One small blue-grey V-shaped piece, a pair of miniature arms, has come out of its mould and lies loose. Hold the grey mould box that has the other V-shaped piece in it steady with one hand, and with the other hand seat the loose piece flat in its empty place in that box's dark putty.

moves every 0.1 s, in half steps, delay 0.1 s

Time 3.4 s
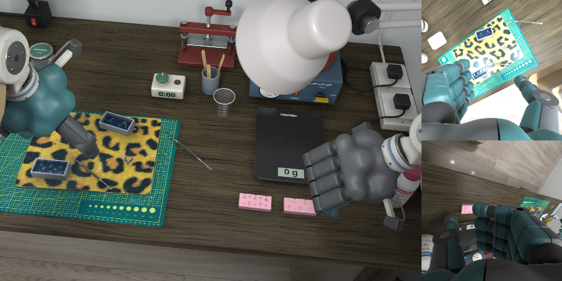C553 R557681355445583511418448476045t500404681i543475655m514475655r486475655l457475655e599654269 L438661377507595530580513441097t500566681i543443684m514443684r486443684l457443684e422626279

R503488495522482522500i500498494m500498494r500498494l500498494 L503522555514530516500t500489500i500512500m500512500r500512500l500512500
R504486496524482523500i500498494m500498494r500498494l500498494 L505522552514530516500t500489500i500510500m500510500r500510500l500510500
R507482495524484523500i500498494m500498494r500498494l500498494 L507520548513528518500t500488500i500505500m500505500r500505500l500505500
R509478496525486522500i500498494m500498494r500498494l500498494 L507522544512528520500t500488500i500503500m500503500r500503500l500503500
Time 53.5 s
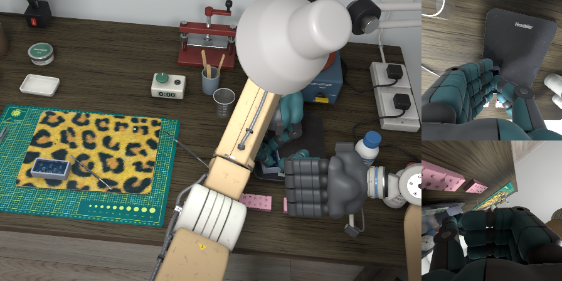C553 R541688367411537525458448426044t500401679i543471618m514471618r486471618l457471618e608703278 L543697397509600500599491508000t500511679i543492683m514492683r486492683l457492683e505654323

L496496498
Lt500497499i500501500m500501500r500501500l500501500
hold
Rt500498499
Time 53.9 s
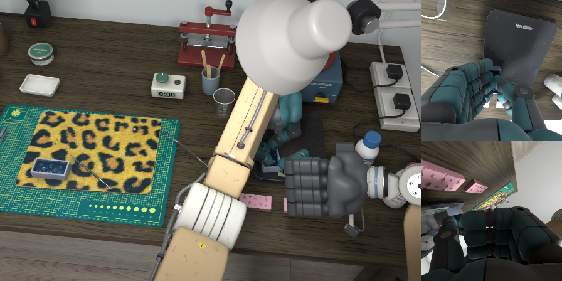C553 R541688367411537525458448426045t500400679i543471618m514471618r486471618l457471618e608703278 L542697398509600500599491508000t500511679i543492683m514492683r486491683l457492683e505653324

Lt500503499i500500499m500500499r500500499l500500499
Lr500500499
Rt500498499 Li500499500m500499500r500499500l500499500
Lt500503499i500500501m500500501r500500501l500500501
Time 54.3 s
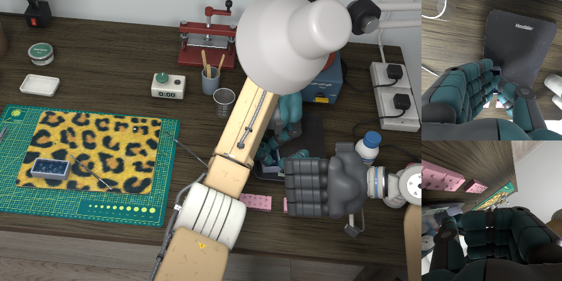C553 R541688367411537525458448426045t500400679i543471618m514471618r486471618l457471618e608703278 L542697398509600500599491508000t500512679i543492683m514492683r486492683l457492683e505653324

Lt500504500
Rt500498499 Lt500505500
Lt500505501
Lt500506501
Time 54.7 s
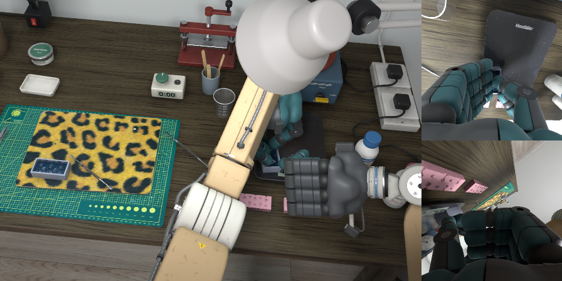C553 R541688367411537525458448426046t500399678i543471618m514471618r486471618l457471618e608703278 L542697398509600501599491508000t500516678i543491684m514491684r486491684l457491684e505653324

Lt500506501
Rt500498499 Lt500506501
Lt500506501
Lt500506501
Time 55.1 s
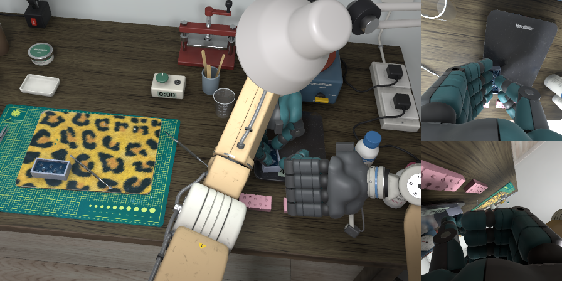C553 R541688367411538525457448426046t500399678i543471618m514471618r486471618l457471618e608703278 L542697398509600500599491508005t500522679i543491684m514491684r486491684l457491684e505653324

Rt500498499 Lt500506501
L498494495501500503500t500499501i500489500m500489500r500489500l500489500
L499490493501500512500t500503501i500485500m500485500r500485500l500485500
Rt500498499 L502486492499500515500t500508500i500486499m500486499r500486499l500486499
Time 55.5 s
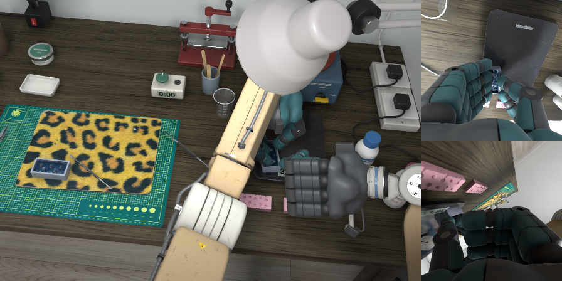C553 R541688367411538525457448426047t500398677i543471618m514471618r486471618l457471618e608703278 L542697398507600501599493509013t500525680i543487684m514487684r486487684l457487684e505653324

L503484486499500511500t500509500i500485500m500485500r500485500l500485500
L499486484
hold
hold
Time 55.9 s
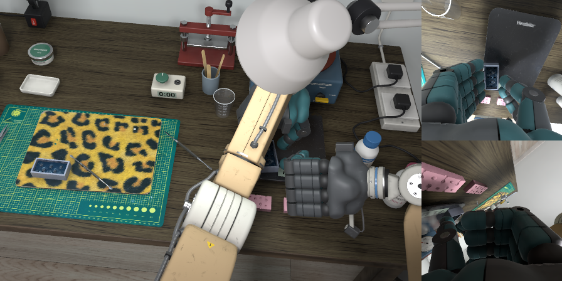C553 R541688367411537524458447427048t500396677i543471618m514471618r486471618l457471618e608703278 L543695396500600500600500509037t500533681i543471684m514471684r486471684l457471684e508651323

L498496495
hold
hold
hold
R496482498
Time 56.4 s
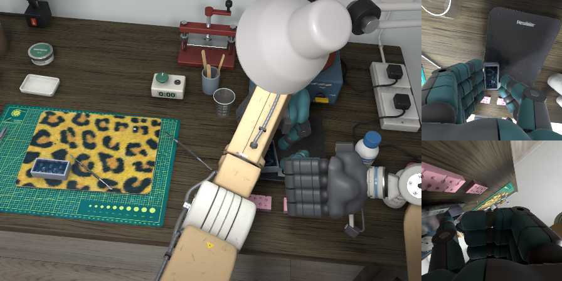C553 R541688367411537524458447427049t500396677i543471618m514471618r486471618l457471618e608703278 L543694396500600500600500509040t500534681i543469684m514469684r486469684l457469684e508651323

R495470497
R490474497
R486486497
R484494496
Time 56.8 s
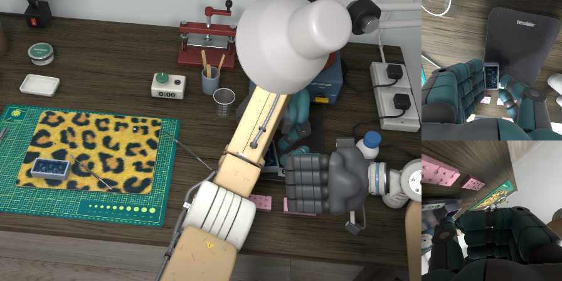C553 R540684367411538525458447427049t500396677i543471618m514471618r486471618l457471618e607702280 L543694396500600500600500509040t500534681i543469684m514469684r486469684l457469684e508651323

R488500496
R495504497
R496504498
R498506499
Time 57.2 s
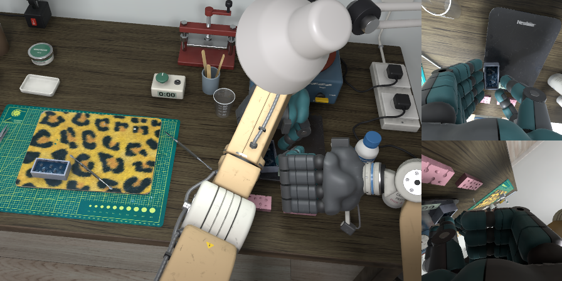C553 R538684366411538524458447427049t500396677i543471618m514471618r486471618l457471618e605702279 L543695396500600500600500509040t500534681i543469684m514469684r486469684l457469684e508651323

R499506497
R499502497
hold
hold
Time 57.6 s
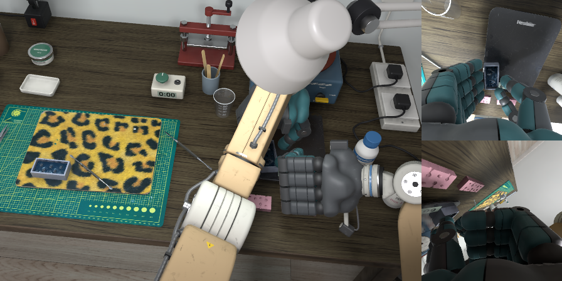C553 R538686366411537524458447426049t500396677i543471618m514471618r486471618l457471618e605703279 L543695396500600500600500509040t500534681i543469684m514469684r486469684l457469684e508651323

R499500497
R499502497
hold
hold
R499500497t500499499
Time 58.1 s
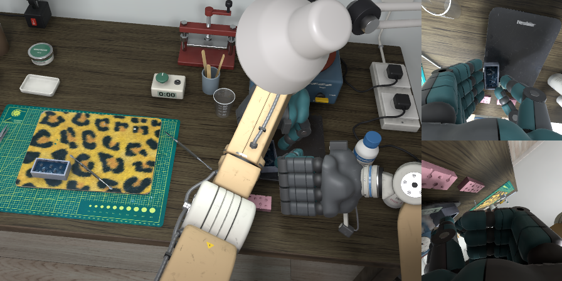C553 R538687366411537525458447426049t500396677i543471618m514471618r486471618l457471618e605703278 L543695396500600500600500509040t500534681i543469684m514469684r486469684l457469684e508651323

hold
R498500499t500498499
hold
Rt500498499
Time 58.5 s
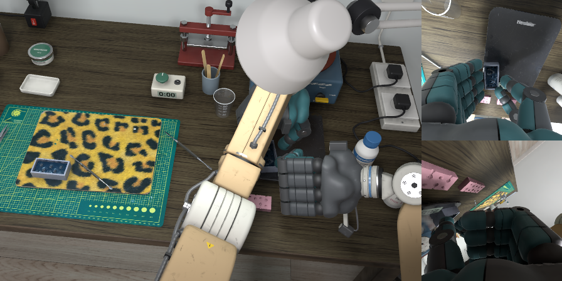C553 R538687367411538525458447426049t500396676i543471618m514471618r486471618l457471618e605703278 L543695396500600500600500509040t500534681i543469684m514469684r486469684l457469684e508651323

hold
L496498496
L482500500500506500500
L469502504500514500500
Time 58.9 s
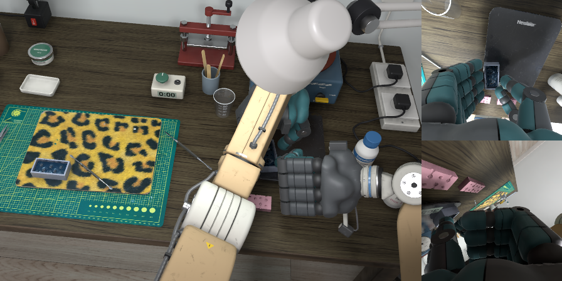C553 R538687367411538525458448426049t500396676i543471618m514471618r486471618l457471618e604703278 L542695396500600500600500508040t500534681i543469684m514469684r486469684l457469684e508652323

Rt500498498 L463502506500514500500
L470500503500512500500
L479502501500508500500
L485504499500506500500
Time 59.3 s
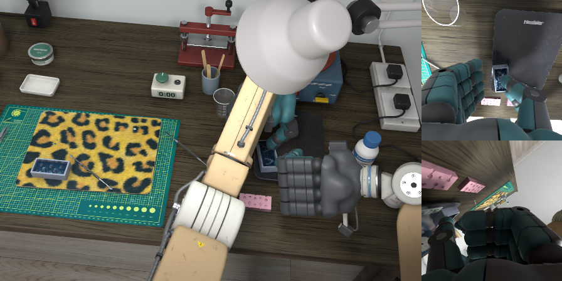C553 R538687367411538525457448426049t500396676i543471618m514471618r486471618l457471618e605703278 L536696398500600500600500498040t500534681i543469684m514469684r486469684l457469684e504653324

Rt500498499 L490506497
L497504496
L500504496
L500504496
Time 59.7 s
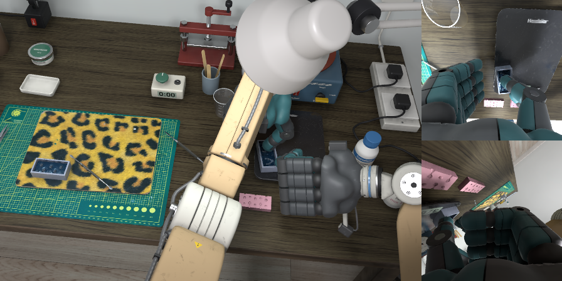C553 R538687367411538525458448426050t500395675i543471618m514471618r486471618l457471618e604703278 L534698398500600500600500496040t500534681i543469684m514469684r486469684l457469684e503653324

L497504496
L497506496
hold
hold
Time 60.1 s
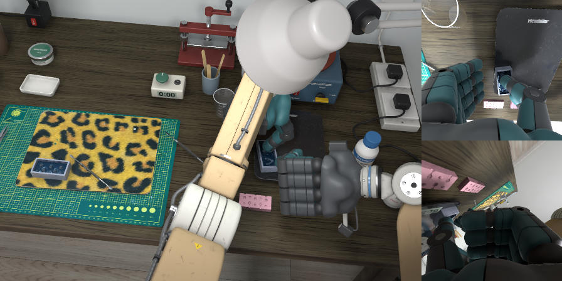C553 R538687366411538525458448426050t500395675i543471618m514471618r486471618l457471618e604703278 L534699398501600500600499496040t500534680i543469684m514469684r486469684l457469684e503654324

Lt500501500
hold
hold
L499502493501496503500
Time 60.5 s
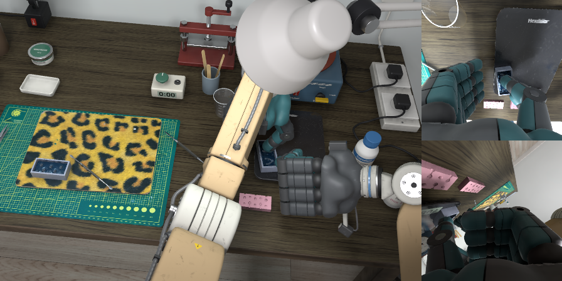C553 R538687367411538525458448426050t500395675i543471618m514471618r486471618l457471618e604703278 L534699398501600500600499496040t500534680i543469684m514469684r486469684l457469684e503654324

L500502491501490503500
L502502492499488502500
L502502492500490500500
L502502492500490500500
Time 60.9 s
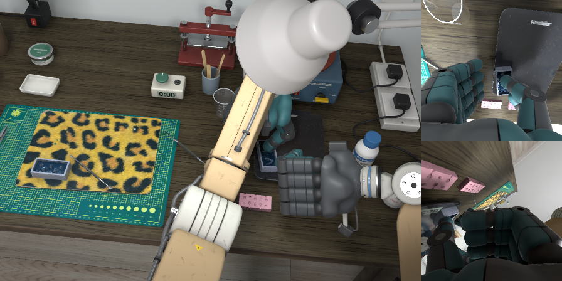C553 R538687367411538525458448426050t500395675i543471618m514471618r486471618l457471618e604703278 L535699398500600500600500503040t500534680i543469684m514469684r486469684l457469684e503655323

L500502491499490502500
L499502493499494502500
hold
L498498495
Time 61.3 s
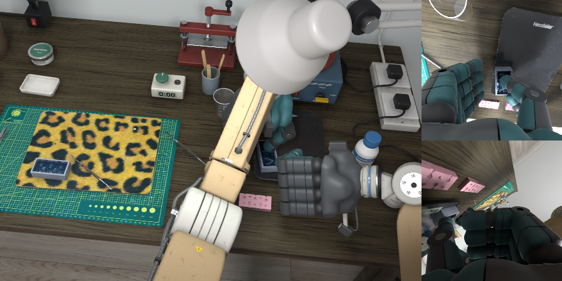C553 R538687367411538525458448426050t500395675i543471618m514471618r486471618l457471618e605703278 L535699397500600501600500508040t500534680i543469684m514469684r486469684l457469684e503656323

L501492494
L507488495
L516484495
L519484494
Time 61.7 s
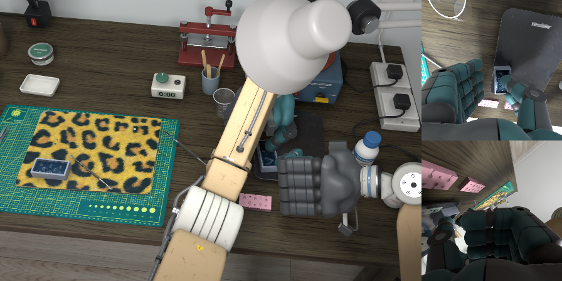C553 R538687367411538525457448426050t500395675i543471618m514471618r486471618l457471618e605703278 L536698397500600500600500508040t500534680i543469684m514469684r486469684l457469684e504655323

L519484494
L519486494
L516486495
L509490496
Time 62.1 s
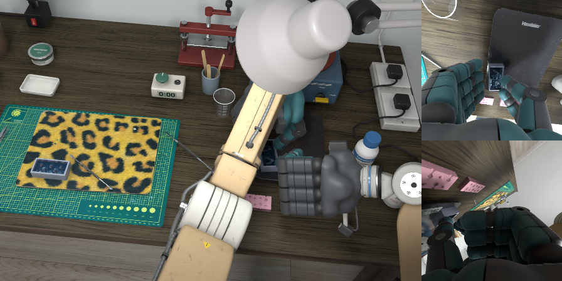C553 R538687367411538525457448426050t500395675i543471618m514471618r486471618l457471618e605703278 L541695397499600500600501508040t500535680i543469684m514469684r486469684l457469684e507652324

hold
hold
hold
L482500500500510500500
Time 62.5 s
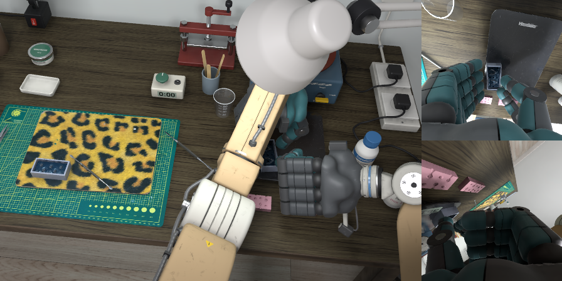C553 R538687367411538525458448426050t500395675i543471618m514471618r486471618l457471618e604703278 L541695397499600500600501508040t500535680i543469684m514469684r486469684l457469684e508651324

L466502505500520500500
L465504507501522498500
L476502503501516498500
L485502499500510500500
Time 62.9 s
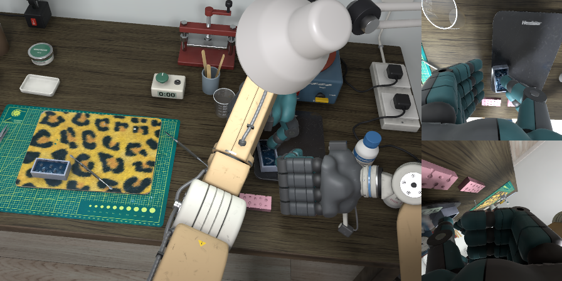C553 R538687367411538525457448426050t500395675i543471618m514471618r486471618l457471618e604703278 L536696398500600500600500495040t500535680i543469684m514469684r486469684l457469684e505652324

L490504497
L496508496500502500500
L498508495
L498506495
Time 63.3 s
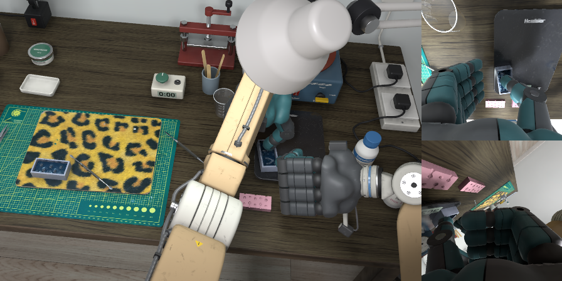C553 R538687367411538525457448426050t500395675i543471618m514471618r486471618l457471618e604703278 L534698399500600500600500492040t500535680i543469684m514469684r486469684l457469684e503653324

L498504495
hold
hold
hold
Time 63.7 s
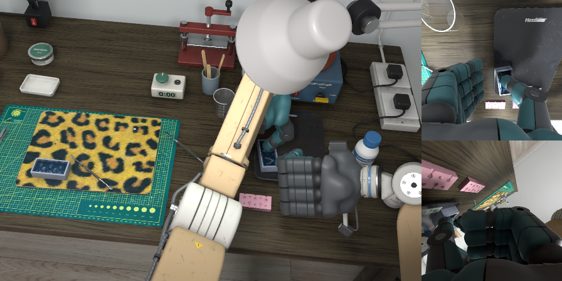C553 R538687367411538525458448426050t500395675i543471618m514471618r486471618l457471618e604703278 L534698399500600500600500492040t500535680i543469684m514469684r486469684l457469684e503653324

hold
L500500496499496502500t500499500
L499500493499490502500
L500500491500490500500
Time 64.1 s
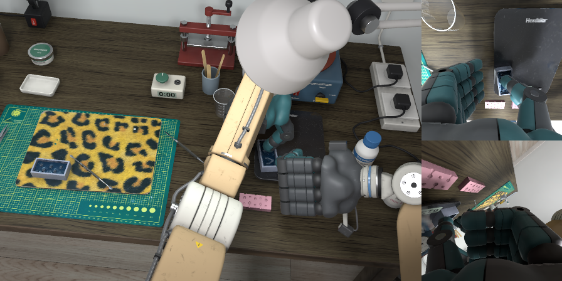C553 R538687367411538525457448426050t500395675i543471618m514471618r486471618l457471618e604703278 L535699399500600500600500494040t500535680i543469684m514469684r486469684l457469684e503653324

L500500491500490500500
L500500491500488500500
L501500489501488503500
L501500489499490502500
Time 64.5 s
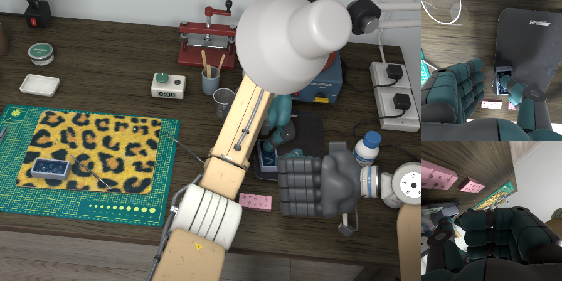C553 R538687367411538525458448426050t500395675i543471618m514471618r486471618l457471618e605703278 L535699398501600500600499502039t500534680i543469684m514469684r486469684l457469684e503654324

L500500491500492500500t500501500
L499500493500494500500
hold
hold
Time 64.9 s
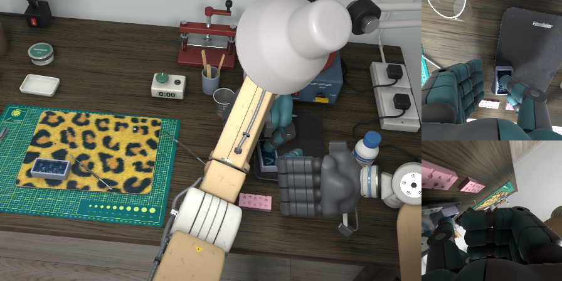C553 R538687367411538525458448426050t500395675i543471618m514471618r486471618l457471618e605703278 L535699397500600500600500508040t500534680i543469684m514469684r486469684l457469684e503656323

L500494496
L498490495
L492490498
L487494503
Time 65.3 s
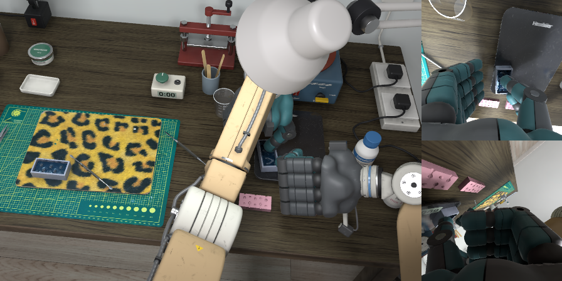C553 R538687367411538525457448426050t500395675i543471618m514471618r486471618l457471618e605703278 L535698397500600500600500508040t500534680i543469684m514469684r486469684l457469684e503655323

L490498502
L495502497
L498502495
L500502496
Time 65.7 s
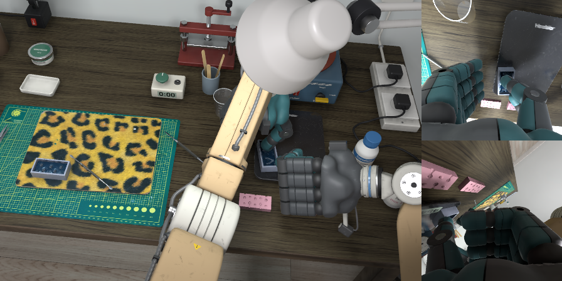C553 R538687367411538525457448426050t500395675i543471618m514471618r486471618l457471618e604703278 L533698398500600500600500507040t500534680i543469684m514469684r486469684l457469684e503655324

L500502496
hold
L498502495
hold
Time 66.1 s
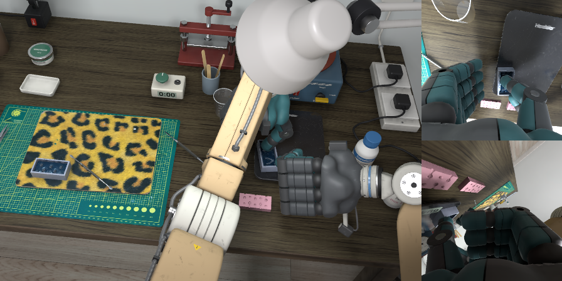C553 R538687367411538525458448426050t500395675i543471618m514471618r486471618l457471618e604703278 L534698398500600500600500507040t500534680i543469684m514469684r486469684l457469684e503655324

hold
L498502495499498502500
L499502493499496502500t500500501
L502502492499496502500
